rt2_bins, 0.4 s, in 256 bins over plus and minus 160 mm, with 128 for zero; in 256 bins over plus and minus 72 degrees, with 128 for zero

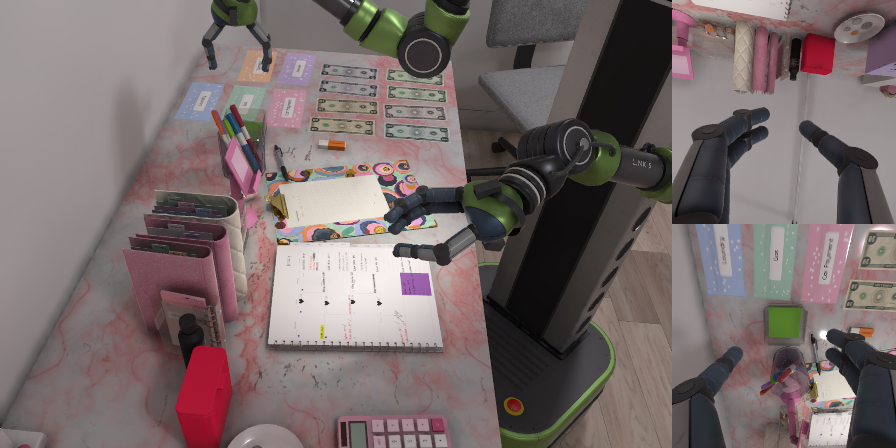R 394 -603 179, 0 0 -100, -82 58 0, 92, tips 0 -55 146, 12 54 147, -12 54 147. L 551 29 254, 77 -54 -34, 58 82 0, 33, tips 0 26 145, 12 -24 147, -12 -24 147. Camera 975 368 773, -49 -54 -69, -76 65 4

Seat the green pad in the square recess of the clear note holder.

1 128 128 128 128 128 128 68 128 128 128 128 128 128 128 128 128 128 128 128 128 128 128 189 128 128 128 128 128 128 128 128 128
